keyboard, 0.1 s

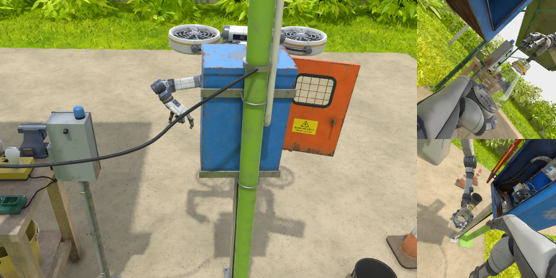R -112 945 1477, 1 100 -2, 95 -2 -32, 96, tips 15 -12 123, 24 106 124, 6 106 125, -10 40 66, -21 39 59. L 19 1136 1517, -85 -1 52, 52 14 84, 25, tips 15 -17 123, 21 -62 124, 5 -50 125, -13 -55 120, -28 -89 109. Camera 2029, 2 57 82, 100 -3 0

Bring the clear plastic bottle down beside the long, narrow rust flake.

R> f9 L> f9 x15
